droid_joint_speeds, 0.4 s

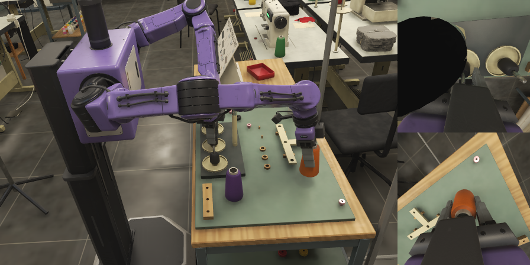R joints 107 25 53 68 84 75 -138, 657 -216 925, 20 -9 -98, -43 -90 0, 51. L joints 108 15 59 113 78 71 -125, 371 5 875, 0 0 -100, -28 -96 0, 44. Torso joints 757. Base. Camera 343 -995 1589, -2 82 -57, 100 -3 -8

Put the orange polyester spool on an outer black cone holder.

[0.43, 0.28, -0.02, 1.06, -0.19, 0.02, 0.39, 0.57, 0.27, 0.21, 0.13, 0.18, 0.14, 0.17, -0.08, 0.46, 0.000, 0.000, 0.000, 0.000]
